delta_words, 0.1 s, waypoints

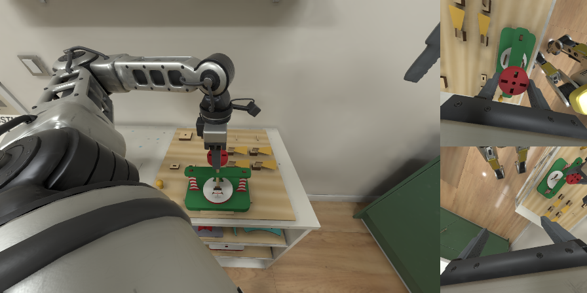R 232 36 110, 0 100 0, -69 0 72, 110. L -8 290 284, 0 100 0, -4 0 -100, 57. Base. Head 46 42. Camera 498, 0 67 74, 100 0 0

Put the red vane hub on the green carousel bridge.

R near 1 L right 1 up 1 cw 1 close 10 B500500500 E495496
